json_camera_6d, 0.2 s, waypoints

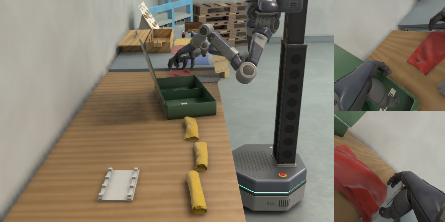R 55 -270 2462, -47 87 18, -82 -35 -44, 64, tips 15 7 124, 24 86 125, 7 87 125, -10 41 66, -21 39 59. L 98 -246 2086, -1 92 40, 93 15 -33, 64, tips 15 -7 125, 24 -86 125, 6 -86 125, -10 -40 66, -22 -39 59. Base. Camera 1542, -4 -92 -38
{"right": {"position": [0.055, -0.270, 2.462], "rotation": [0.321, 0.351, -0.880, -0.824, -0.355, -0.442], "gripper": 0.064, "thumb": [0.015, 0.007, 0.124], "index": [0.024, 0.086, 0.125], "middle": [0.007, 0.087, 0.125], "ring": [-0.010, 0.041, 0.066], "little": [-0.021, 0.039, 0.059]}, "left": {"position": [0.098, -0.246, 2.086], "rotation": [0.362, -0.373, 0.855, 0.932, 0.153, -0.328], "gripper": 0.064, "thumb": [0.015, -0.007, 0.125], "index": [0.024, -0.086, 0.125], "middle": [0.006, -0.086, 0.125], "ring": [-0.010, -0.040, 0.066], "little": [-0.022, -0.039, 0.059]}, "base": [0.000, 0.000, 0.000]}

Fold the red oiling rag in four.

{"right": {"position": [0.055, -0.264, 2.455], "rotation": [0.333, 0.349, -0.876, -0.821, -0.350, -0.452], "gripper": 0.065, "thumb": [0.015, 0.008, 0.124], "index": [0.024, 0.086, 0.125], "middle": [0.007, 0.087, 0.125], "ring": [-0.010, 0.041, 0.066], "little": [-0.021, 0.040, 0.059]}, "left": {"position": [0.097, -0.246, 2.086], "rotation": [0.362, -0.373, 0.854, 0.932, 0.153, -0.328], "gripper": 0.064, "thumb": [0.015, -0.007, 0.125], "index": [0.024, -0.086, 0.125], "middle": [0.006, -0.087, 0.125], "ring": [-0.010, -0.040, 0.066], "little": [-0.022, -0.039, 0.059]}, "base": [0.000, 0.000, 0.000]}
